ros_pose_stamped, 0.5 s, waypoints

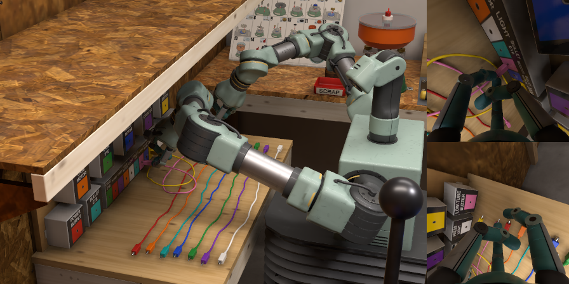R 535 -323 75, 57 -16 -81, -78 21 -59, 29, tips 0 28 102, 17 10 147, -17 10 147. L 623 -68 40, 54 -7 -84, 84 3 54, 16, tips 0 -28 100, 7 -7 144, -7 -6 143. Base. Camera -33 1433 846, 28 -86 -42, -95 -30 -1
right_pose: {position: {x: 0.5351, y: -0.3230, z: 0.0751}, orientation: {x: -0.578, y: 0.755, z: -0.247, w: 0.187}}
right_gripper: {position: 0.0285}
right_thumb: {thumb_x: 0.0000, thumb_y: 0.0278, thumb_z: 0.1024}
right_index: {index_x: 0.0169, index_y: 0.0096, index_z: 0.1471}
right_middle: {middle_x: -0.0170, middle_y: 0.0096, middle_z: 0.1471}
left_pose: {position: {x: 0.6226, y: -0.0679, z: 0.0403}, orientation: {x: 0.675, y: 0.680, z: 0.174, w: 0.227}}
left_gripper: {position: 0.0158}
left_thumb: {thumb_x: 0.0000, thumb_y: -0.0284, thumb_z: 0.1004}
left_index: {index_x: 0.0073, index_y: -0.0067, index_z: 0.1435}
left_middle: {middle_x: -0.0068, middle_y: -0.0064, middle_z: 0.1432}
base: {forward: 0.0000, left: 0.0000, turn_left: 0.000}

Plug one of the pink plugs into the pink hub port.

right_pose: {position: {x: 0.5351, y: -0.3240, z: 0.0745}, orientation: {x: -0.578, y: 0.755, z: -0.247, w: 0.187}}
right_thumb: {thumb_x: 0.0000, thumb_y: 0.0279, thumb_z: 0.1023}
right_index: {index_x: 0.0175, index_y: 0.0100, index_z: 0.1475}
right_middle: {middle_x: -0.0176, middle_y: 0.0100, middle_z: 0.1475}
left_pose: {position: {x: 0.6455, y: -0.0641, z: 0.0432}, orientation: {x: 0.675, y: 0.681, z: 0.175, w: 0.225}}
left_gripper: {position: 0.0067}
left_thumb: {thumb_x: 0.0000, thumb_y: -0.0284, thumb_z: 0.1024}
left_index: {index_x: 0.0017, index_y: -0.0019, index_z: 0.1393}
left_middle: {middle_x: 0.0011, middle_y: -0.0009, middle_z: 0.1376}
base: {forward: 0.0000, left: 0.0001, turn_left: 0.000}
